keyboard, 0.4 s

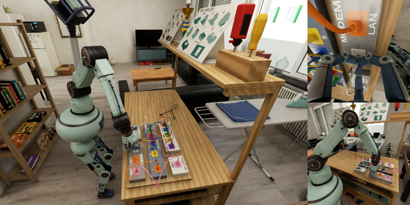R -116 698 639, 18 97 16, -91 11 39, 6, tips 0 -15 132, 6 3 130, -11 6 132. Base. Camera 1580, 0 50 87, 100 0 0

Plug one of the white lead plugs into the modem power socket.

> f1 s1 k2 j2 x6 index 1 0 1
